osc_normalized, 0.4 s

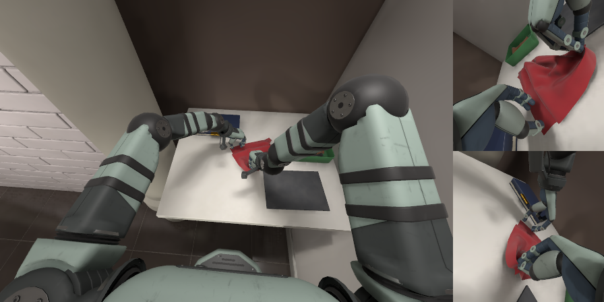R 500 -74 45, -1 1 -100, 97 25 -1, 0, tips 14 35 104, 20 40 105, 5 37 104, -8 36 47. L 617 -2 29, 0 2 -100, -45 89 2, 30, tips 13 -18 104, 20 -61 106, 5 -61 106, -8 -33 56. Base. Head 5 54. Camera 129 6 670, 58 5 -82, 8 -100 0

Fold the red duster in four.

[0.000, 0.000, 0.000, 0.000, 0.000, 0.000, 1.00, 0.000, 0.000, 0.000, 0.000, 0.000, 0.000, 0.000, 0.000, 0.000, 0.000, 0.000, 0.000, 0.001, 0.001, -0.027, 0.000, 0.000, 0.000, 0.26, 0.000, 0.000, 0.000, 0.000, 0.000, 0.000, 0.000, 0.000, 0.000, 0.000, 0.000, 0.000, 0.000, 0.000, 0.000, 0.000, 0.000]
